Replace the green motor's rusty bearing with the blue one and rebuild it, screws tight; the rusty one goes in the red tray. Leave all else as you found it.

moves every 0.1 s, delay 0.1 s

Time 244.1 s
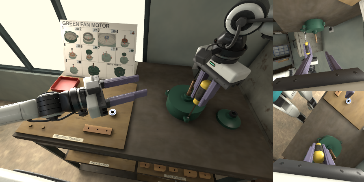C549 R555590317500600499487501599029e609511266 L506576324594506534465500594060e376562269 E512549

R500500500501559500500
R499499500500559500500
R500499500500560500500e497491498
R500500500500560500500
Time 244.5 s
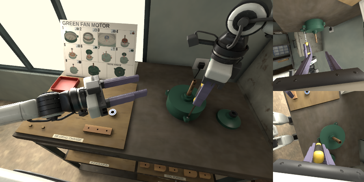C549 R555589317499600499560501580029e608508266 L506576324594506534466500594060e375562270 E512549

R500500500500559500500
R500500500500559500500e495488498
R500500501500559500500
R500499500500559500500
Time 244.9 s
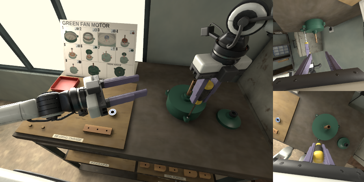C549 R555589317499600500600501503029e606504265 L506576324594506534466500594060e375562269 E512549

R500500500500560500500
R500500500500560500500e491485498
R500500500500559500500
R500500500500555499500
